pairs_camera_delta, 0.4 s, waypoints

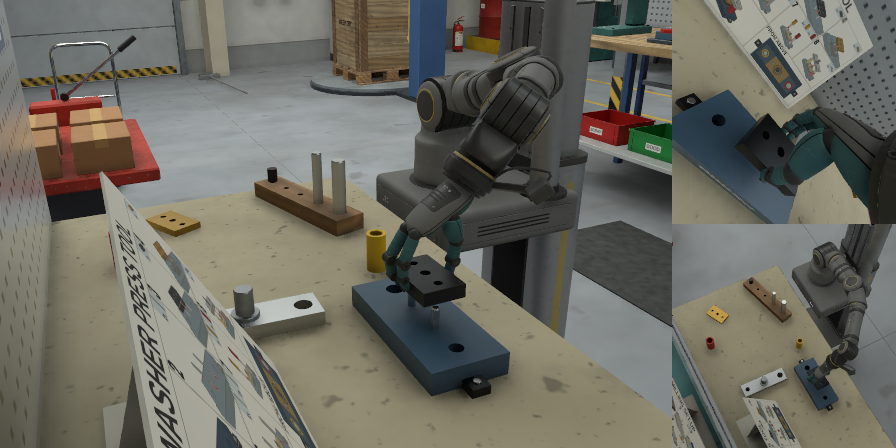R 109 61 772, -1 88 47, -93 17 -33, 50, tips 12 8 105, 20 70 105, 5 70 106. Base. Camera 442, -3 -92 -38

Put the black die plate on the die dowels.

position x=-2 y=+8 z=+1 rotation rx=+0.3 ry=+0.2 rz=+0.8 grip=-15 thumb thumb_x=+2 thumb_y=+31 thumb_z=-7 index index_x=-1 index_y=-17 index_z=-2 middle middle_x=+0 middle_y=-16 middle_z=-4 | base forward=+0 left=+0 turn_left=+0.0
